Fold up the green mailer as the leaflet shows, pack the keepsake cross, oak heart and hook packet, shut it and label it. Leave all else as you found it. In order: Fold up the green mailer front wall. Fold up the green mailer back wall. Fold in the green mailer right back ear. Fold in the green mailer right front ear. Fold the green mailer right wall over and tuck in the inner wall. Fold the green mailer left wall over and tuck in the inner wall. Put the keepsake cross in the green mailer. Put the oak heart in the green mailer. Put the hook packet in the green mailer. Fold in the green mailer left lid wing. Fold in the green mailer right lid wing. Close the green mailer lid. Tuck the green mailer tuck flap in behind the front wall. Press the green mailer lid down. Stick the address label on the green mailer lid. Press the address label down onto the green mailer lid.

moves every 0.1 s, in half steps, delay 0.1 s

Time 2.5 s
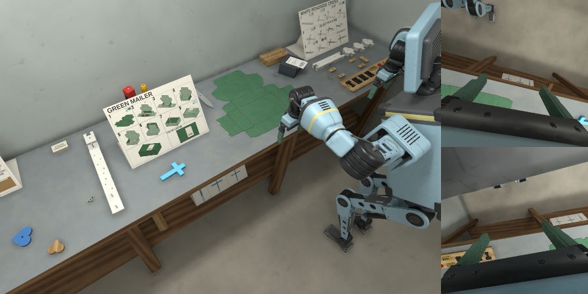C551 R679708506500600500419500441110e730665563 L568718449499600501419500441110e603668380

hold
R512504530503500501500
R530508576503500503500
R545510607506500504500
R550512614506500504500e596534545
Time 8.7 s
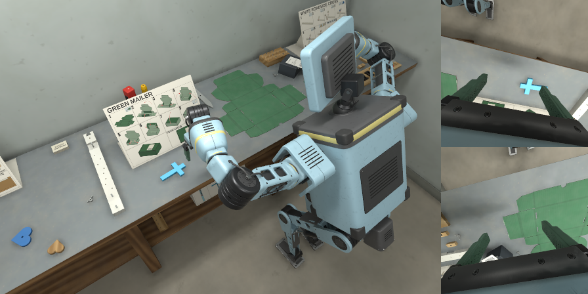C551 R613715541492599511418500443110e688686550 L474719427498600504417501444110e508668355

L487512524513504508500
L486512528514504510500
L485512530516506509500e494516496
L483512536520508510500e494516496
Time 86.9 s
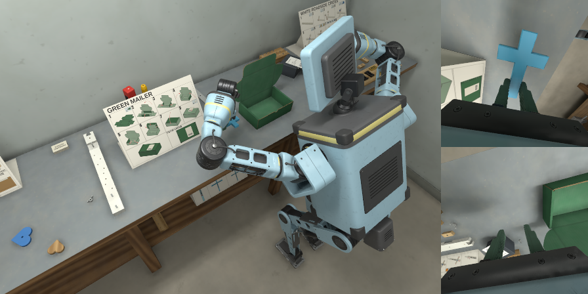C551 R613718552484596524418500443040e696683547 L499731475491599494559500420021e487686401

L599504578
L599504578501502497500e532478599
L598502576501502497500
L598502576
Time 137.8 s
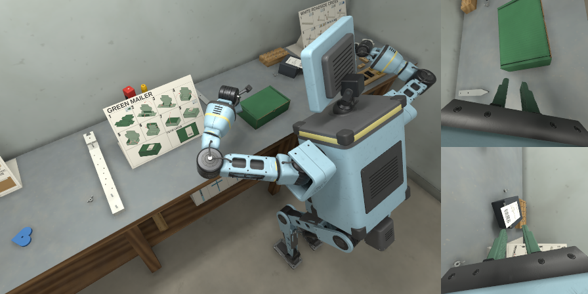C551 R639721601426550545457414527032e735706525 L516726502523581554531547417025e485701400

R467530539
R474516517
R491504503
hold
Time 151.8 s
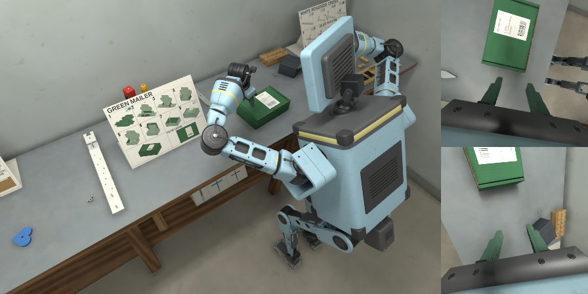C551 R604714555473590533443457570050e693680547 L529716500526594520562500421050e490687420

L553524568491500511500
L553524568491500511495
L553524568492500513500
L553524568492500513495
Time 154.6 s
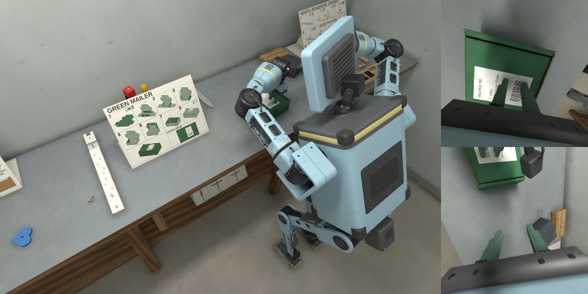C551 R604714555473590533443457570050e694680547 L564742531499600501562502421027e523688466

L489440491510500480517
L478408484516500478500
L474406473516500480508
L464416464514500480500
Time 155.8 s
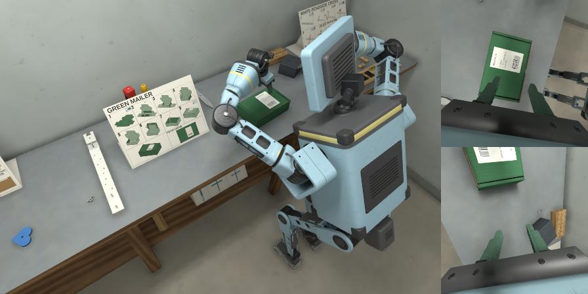C551 R604715555473590533443457570050e694680547 L549710516529593524562500422060e499683438

hold
hold
hold
hold
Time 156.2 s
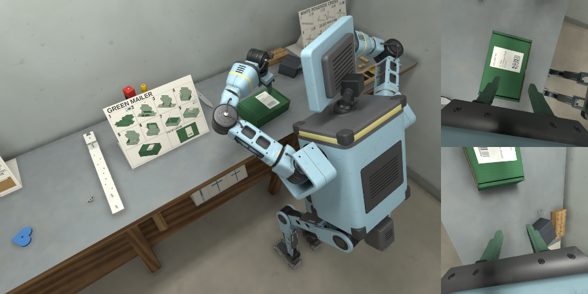C551 R604714555473590533443457570050e694680547 L548710516529593523562500422060e499683438

hold
hold
hold
hold
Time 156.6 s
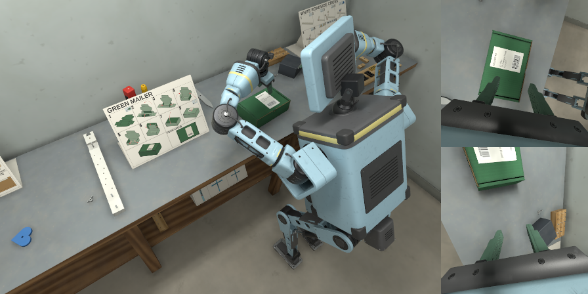C551 R604714555473590533443457570050e694680547 L548710516529593523562500422060e499683438

hold
hold
hold
hold
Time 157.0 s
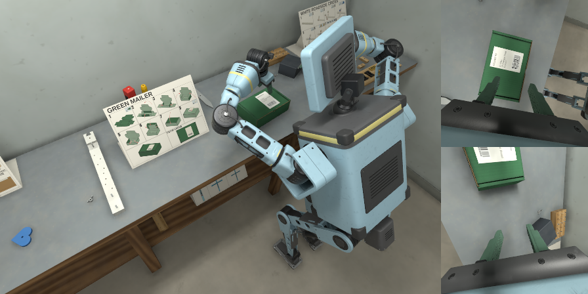C551 R604714555473590533443457570050e694680547 L549710516529593523562500422060e499683438

done
